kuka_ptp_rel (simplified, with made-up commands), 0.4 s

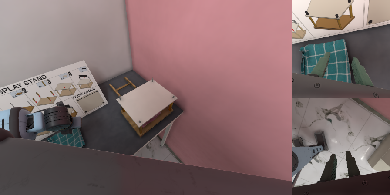R joints 31 48 -105 87 3 -38 99, 64 -316 502, 0 -1 -100, -1 -100 1, 22. L joints 42 80 -56 133 39 -87 81, 326 432 861, 20 37 -91, 42 -87 -26, 51. Torso joints 473. Base. Head 8 50. Camera 145 11 1388, 64 9 -77, 14 -99 0

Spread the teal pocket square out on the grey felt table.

L: PTP_REL {A1 0.77, A2 3.86, A3 4.87, A4 -6.13, A5 24.60, A6 7.31, A7 4.90}
